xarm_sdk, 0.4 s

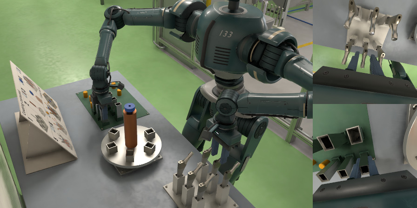R 449 -277 53, 0 0 -100, 11 99 0, 19. L 327 275 168, 1 0 -100, -11 -99 0, 33. Base. Camera 945 751 895, -50 -65 -57, -80 60 1
right.set_servo_cartesian([449.1, -277.3, 53.0, 180.0, -0.1, 173.6])
right.set_gripper_position(150)
left.set_servo_cartesian([326.7, 274.6, 167.9, -179.8, -0.5, -6.1])
left.set_gripper_position(253)
base.move(0.0, 0.0, 0.0)

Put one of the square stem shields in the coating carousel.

right.set_servo_cartesian([450.5, -269.4, 88.2, 180.0, -0.1, 168.5])
right.set_gripper_position(0)
left.set_servo_cartesian([326.5, 274.4, 167.9, -179.8, -0.5, -6.1])
base.move(-0.2, 0.0, 0.0)
